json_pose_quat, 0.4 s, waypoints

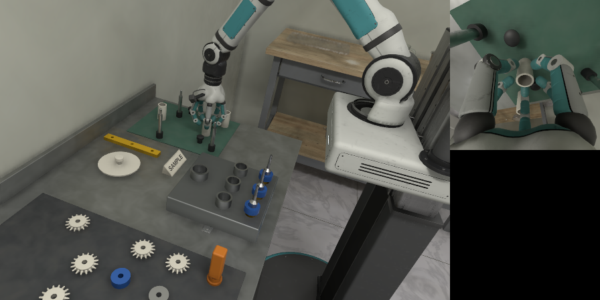R 548 -148 58, 0 0 -100, 27 -96 0, 44, tips 0 -30 147, 28 -9 146, 17 24 146, -18 24 147, -28 -9 146. Base. Camera 274 879 638, 15 -82 -54, -95 -27 15
{"arm": {"position": [0.548, -0.148, 0.058], "rotation": [0.001, 0.991, 0.134, -0.001], "gripper": 0.044, "thumb": [0.000, -0.030, 0.147], "index": [0.028, -0.009, 0.146], "middle": [0.017, 0.024, 0.146], "ring": [-0.018, 0.024, 0.147], "little": [-0.028, -0.009, 0.146]}, "base": [0.000, 0.000, 0.000]}

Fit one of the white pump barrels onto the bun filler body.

{"arm": {"gripper": 0.033, "thumb": [0.000, -0.025, 0.147], "index": [0.024, -0.008, 0.146], "middle": [0.014, 0.020, 0.146], "ring": [-0.015, 0.020, 0.147], "little": [-0.024, -0.008, 0.146]}}
